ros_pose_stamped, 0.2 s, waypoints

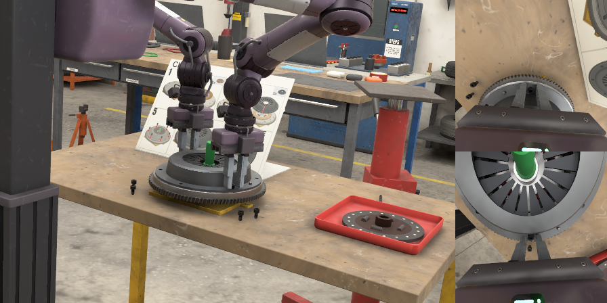R 350 -206 872, 0 0 -100, 89 -45 0, 20. L 467 7 871, 0 0 -100, 89 -45 0, 20. Base. Camera -868 -918 1296, 83 50 -24, 53 -84 9
right_pose: {position: {x: 0.3505, y: -0.2058, z: 0.8717}, orientation: {x: -0.852, y: -0.523, z: -0.002, w: 0.001}}
right_gripper: {position: 0.0198}
left_pose: {position: {x: 0.4675, y: 0.0069, z: 0.8710}, orientation: {x: -0.853, y: -0.522, z: 0.000, w: 0.002}}
left_gripper: {position: 0.0204}
base: {forward: 0.0000, left: 0.0000, turn_left: 0.000}

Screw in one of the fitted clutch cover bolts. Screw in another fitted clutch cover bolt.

right_pose: {position: {x: 0.3534, y: -0.2065, z: 0.8719}, orientation: {x: -0.714, y: -0.700, z: -0.001, w: 0.000}}
left_pose: {position: {x: 0.4655, y: 0.0073, z: 0.8715}, orientation: {x: -0.712, y: -0.702, z: -0.003, w: 0.000}}
